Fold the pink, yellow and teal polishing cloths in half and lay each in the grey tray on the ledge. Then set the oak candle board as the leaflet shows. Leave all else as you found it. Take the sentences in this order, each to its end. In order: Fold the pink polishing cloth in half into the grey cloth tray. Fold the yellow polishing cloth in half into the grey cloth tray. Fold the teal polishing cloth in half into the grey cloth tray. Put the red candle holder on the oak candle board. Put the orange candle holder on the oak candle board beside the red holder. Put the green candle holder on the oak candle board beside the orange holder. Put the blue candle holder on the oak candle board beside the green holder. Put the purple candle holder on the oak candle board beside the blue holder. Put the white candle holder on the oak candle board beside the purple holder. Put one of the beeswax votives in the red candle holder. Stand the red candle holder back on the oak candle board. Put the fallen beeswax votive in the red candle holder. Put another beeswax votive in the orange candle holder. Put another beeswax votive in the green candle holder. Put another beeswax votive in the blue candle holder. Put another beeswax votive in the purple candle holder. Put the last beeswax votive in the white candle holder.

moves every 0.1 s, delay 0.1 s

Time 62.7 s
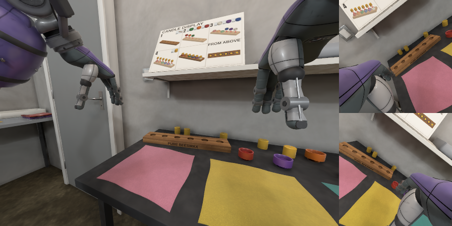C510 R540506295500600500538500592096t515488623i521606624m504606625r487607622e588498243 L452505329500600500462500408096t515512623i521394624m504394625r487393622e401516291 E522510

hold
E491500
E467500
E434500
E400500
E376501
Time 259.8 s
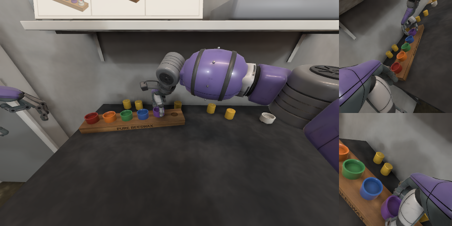C535 R487568355500600499463501593043t515516624i524574626m506573625r490543556e562522296 L393552314500600499442500418067t515494625i524413625m506412625r490460566e373529227 E500535

R500502500
R500502500
R500503500
R500503500
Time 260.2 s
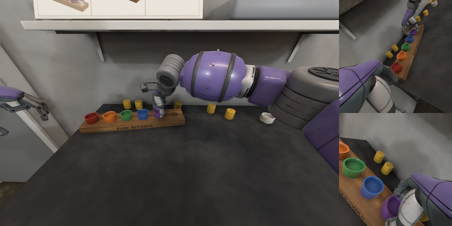C535 R487570355500600499463501593043t515516624i524574626m506573625r490543556e562523296 L393552314500600499442500418067t515494625i524413625m506412625r490460566e373529227 E500535

R500502500
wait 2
Rt500512499i499494499m500494499
Rt500500501i500499500m500499500
Rt500499500i500501500m500501500
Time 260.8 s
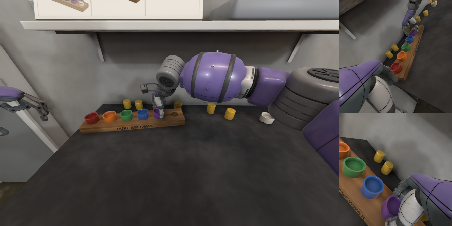C535 R487570355500600499463501593043t515515624i524574626m506573626r490543556e562523296 L393552314500600499442500418067t515494625i524413625m506412625r490460566e373529227 E500535

Rt500499500i500502500m500502500
Rt500499499i500503500m500503500
R500501500t500498500i500503500m500503500
Rt500493500i500509500m500510500r500498504
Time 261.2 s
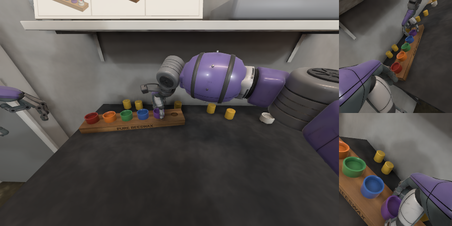C535 R487570355500600499463501593048t515513624i524576626m506575626r490543556e562523296 L393552314500600499442500418067t515494625i524413625m506412625r490460566e373529227 E500535

Rt500493500i500510500m500510500r500499505
Rt500496500r500499505
Rr500499506
hold
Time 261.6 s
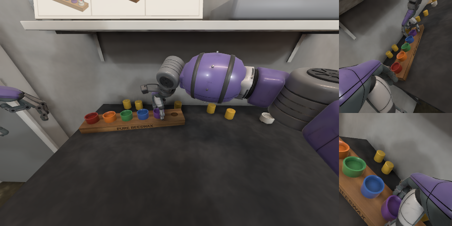C535 R487570355500600499463501593064t515507624i524586626m506585626r490542560e562523296 L393552314500600499442500418067t515494625i524413625m506412625r490460566e373529227 E500535

Rr500499504
hold
hold
R500491500t500499500i500501500m500502500
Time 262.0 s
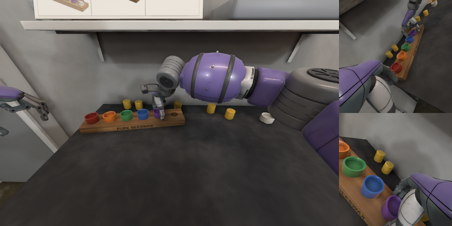C535 R487570355500600499463501593065t515507624i524587626m506586626r490540565e562523296 L393552314500600499442500418067t515494625i524413625m506412625r490460566e373529227 E500535

R502482500
R512476500501502500500
R525477499500503500500
R536486499500504500500
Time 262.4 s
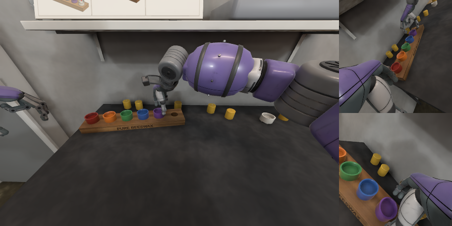C535 R492562355500600500465500594067t515506624i524587626m506588626r490540565e567519295 L393552314500600499442500418067t515494625i524413625m506412625r490460566e373529227 E500535

R542496499500505500500
R545501499500505500500
R546501499500505500500
R545501499499505500500
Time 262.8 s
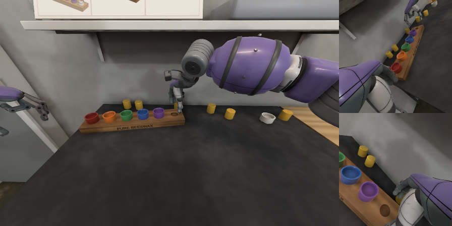C535 R508561354500600500471500596067t515506624i524587626m506588626r490540566e577519291 L393552314500600499442500418067t515494625i524413625m506412625r490460566e373529227 E500535

R544501499499505500500
R544501499500505500500
R545501498500505500500
R545501499500505500500e525499481
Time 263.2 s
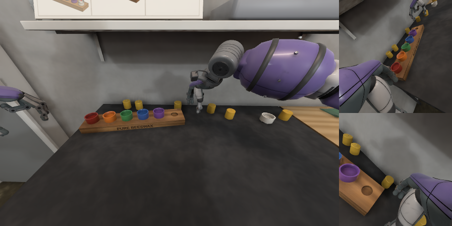C535 R527561354500600500478500598067t515506624i524587626m506588626r490540566e590521284 L393552314500600499442500418067t515494625i524413625m506412625r490460566e373529227 E500535

R544501499500505500500e523499481
R544500499500505499500
R545501498499505499500
R545500499500505500500
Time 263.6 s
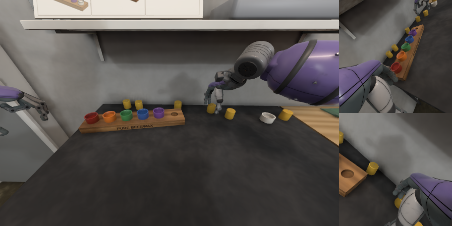C535 R546561353500600500485500599067t515506624i524587626m506588626r490540566e601521276 L393552314500600499442500418067t515494625i524413625m506412625r490460566e373529227 E500535

R545501499500505500500
R545501499500505500500
R545501499500505500500
R544501499500505500500
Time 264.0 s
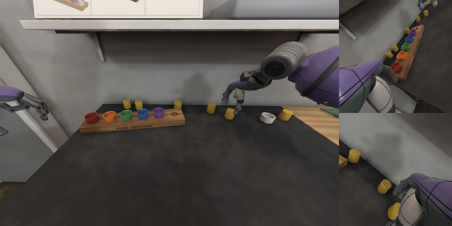C535 R568562353500600500493500600067t515506624i524587626m506588626r490540566e610524266 L393552314500600500442500418067t515494625i524413625m506412625r490460566e373529227 E500535

R546501499500505500500
R545501498500505500500
R545501498499505499500e509499485
R544502499500505499500
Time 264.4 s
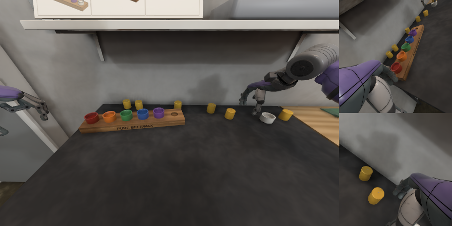C535 R584562352499600500500500600067t515506624i524587626m506588626r490540566e614525260 L393552314500600499442500418067t515494625i524413625m506412625r490460566e373529227 E500535

R544503499500505500500
R540506499500505500500
R534509500500504500500
R526509500500503500500
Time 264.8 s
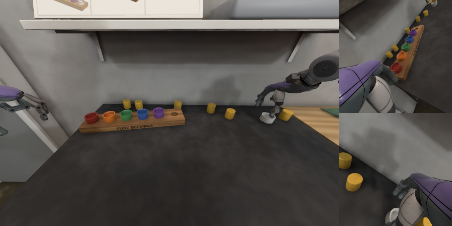C535 R602564352500600500507500600067t515506624i524587626m506588626r490540566e616526255 L393551314500600499442500418067t515494625i524413625m506412625r490460566e373529227 E500535

R517506500
R509503500500501499500
hold
hold
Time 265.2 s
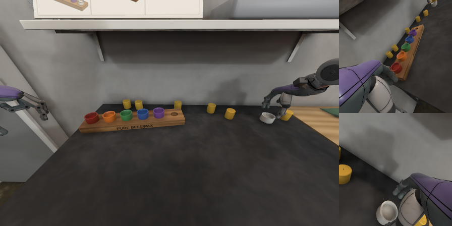C535 R609566352500600500509500600067t515506624i524587626m506588626r490540566e617527254 L393551314500600499442500418067t515494625i524413625m506412625r490460566e373529227 E500535

hold
R500503500
R500506500
R500511499
R500513499
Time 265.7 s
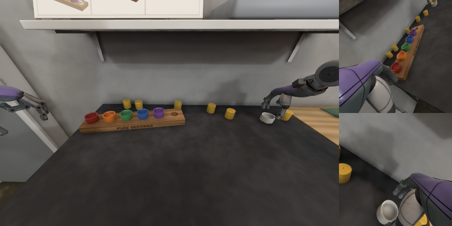C535 R609567352500600499509500600067t515506624i524587626m506588626r490540566e617527254 L393551314500600499442500418067t515494625i524413625m506412625r490460566e373529227 E500535

R501514500
R501514500
R500511500
R500507500
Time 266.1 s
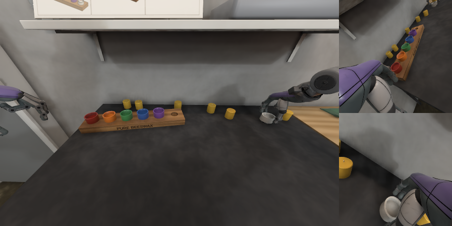C535 R609573352500600500509500600067t515506624i524587626m506588626r490540566e618529254 L393551314500600499442500418067t515494625i524413625m506412625r490460566e373529227 E500535

hold
hold
hold
Rt500505500i500497500m500495500
hold
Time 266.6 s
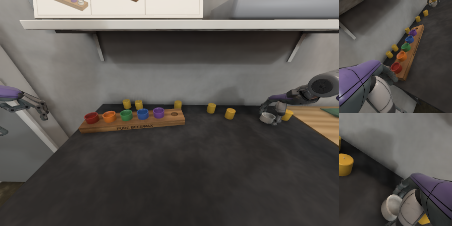C535 R609575352500600500509500600067t515506624i524587626m506588626r490540566e618529254 L393551314500600499442500418067t515494625i524413625m506412625r490460566e373529227 E500535

Rt500505500i500497500m500495500
Rt500505500i500496500m500495500
Rt500504500i500496500m500495500
Rt500504500i500496500m500495500
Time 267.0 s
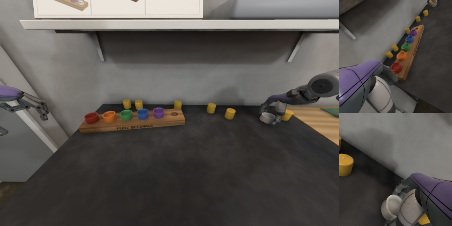C535 R609575352500600500509500600055t515512624i524583626m506581626r490540566e618529254 L393551314500600499442500418067t515494625i524413625m506412625r490460566e373529227 E500535

Rt500504500i500496500m500494500
Rt500504500i500495500m500494500
Rt500504500i500495500m500494500
Rt500499500i500494500m500500499
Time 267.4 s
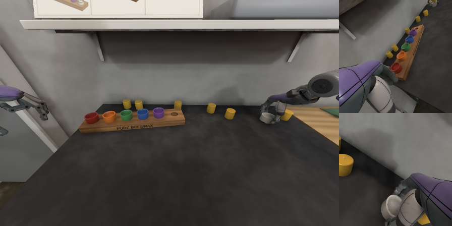C535 R609575352500600500509500600046t515516624i524578626m506576626r490540566e618529254 L393551314500600499442500418067t515494625i524413625m506412625r490460566e373529227 E500535

Ri500497500
Rt500508499i500496499m500495498
Rt501518497i499493498m500490498r500500497
Rt502525495i499490498m500488497
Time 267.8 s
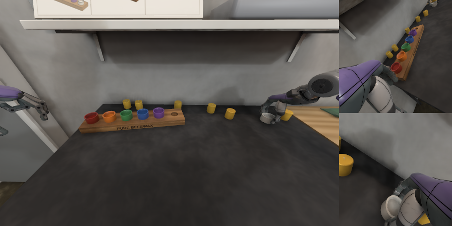C535 R609575352500600500509500600045t515515624i524575626m506574625r490540565e618529254 L393551314500600499442500418067t515494625i524413625m506412625r490460566e373529227 E500535

Rr500500497
Ri499490498m500489497r500500497
Ri499489498
Rr500500497
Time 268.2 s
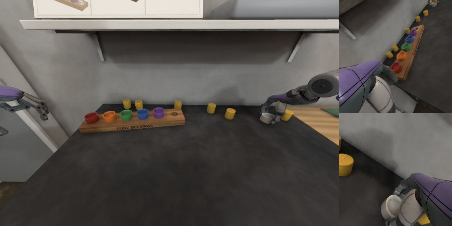C535 R609575352500600500509500600042t515517624i524575625m506574625r490541561e618529254 L393551314500600499442500418067t515494625i524413625m506412625r490460566e373529227 E500535

hold
R500495500r500501497
R500485500
R497474500
R491464500500499500500r500501498e498488502
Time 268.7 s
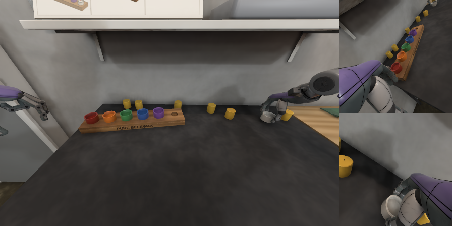C535 R609572352500600500509500600042t515517624i525575625m506574625r490541558e618529254 L393551314500600499442500418067t515494625i524413625m506412625r490460566e373529227 E500535

R480467501500497500500e496488507
R466483502500496500500e495493509
R456496503500495500500e495496509
R453500503500494500500
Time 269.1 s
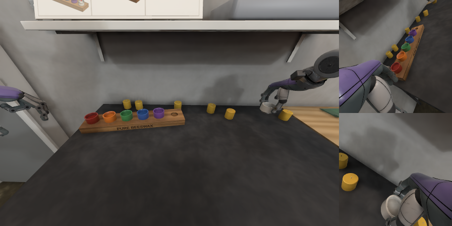C535 R601561352500600500506500600042t515517624i525575625m506574625r490542556e616525256 L393552314500600499442500418067t515494625i524413625m506412625r490460566e373529227 E500535

R451501503500494500500
R453501502500494500500
R453501502500494501500
R453501503500494501500
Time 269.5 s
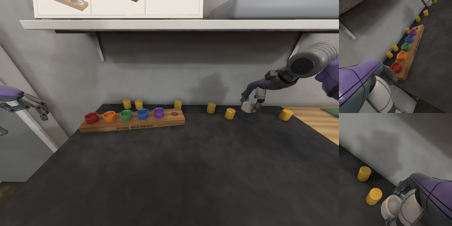C535 R581561353501600500497500600042t515517624i525575625m506574625r490542556e613524261 L393551314500600499442500418067t515494625i524413625m506412625r490460566e373529227 E500535

R453501503500494500500
R453501502500494500500e484495520
R452501502500494500500e483492519
R452500503500494501500e481494520
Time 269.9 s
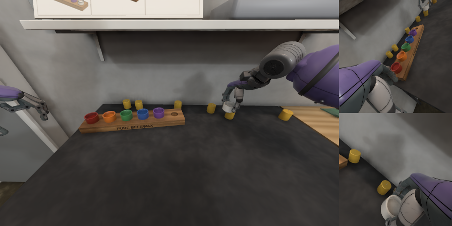C535 R561562354500600500489500599042t515517624i525575625m506574625r490542556e607523269 L393552314500600499442499418067t515494625i524413625m506412625r490460566e373529227 E500535

R453501503500494501500
R453501503500495500500
R454501502500495500500
R453501502500494500500
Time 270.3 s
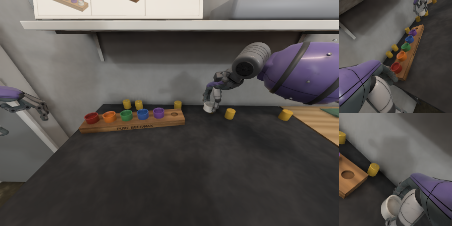C535 R540562355500600500480500598042t515517624i525575625m506574625r490542556e598521278 L393552314500600499442499418067t515494625i524413625m506412625r490460566e373529227 E500535

R452501502500494500500
R453501502500495500500
R456503502500496501500
R459506502500497501500
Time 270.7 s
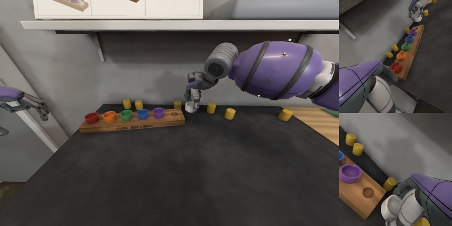C535 R520563356500600499472501596042t515517624i525575625m506574625r490542556e586521287 L393552314500600499442499418067t515494625i524413625m506412625r490460566e373529227 E500535

R467507501t503523495i498489498m500488496r500501500
R477506500501499500500
R487504500
R495501500
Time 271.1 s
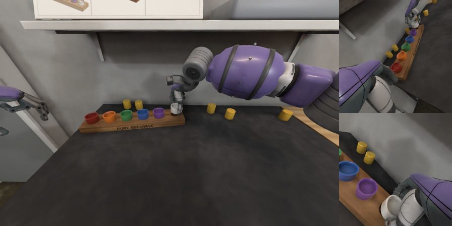C535 R506565357500600500469500595042t516517624i524575625m507573625r490543556e577522292 L393552314500600499442499418067t515494625i524413625m506412625r490460566e373529227 E500535

hold
R500499500
hold
R500501500
R501502500e500498500
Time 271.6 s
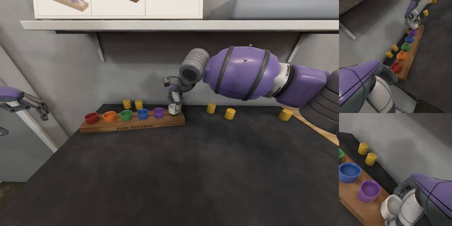C535 R504566357500600500469500595042t516517624i524575625m507573625r490543556e575522292 L393552314500600499442500418067t515494625i524413625m506412625r490460566e373529227 E500535

R501503500e500498500
R500504500
R500505500
R500504500t501523495m499489497
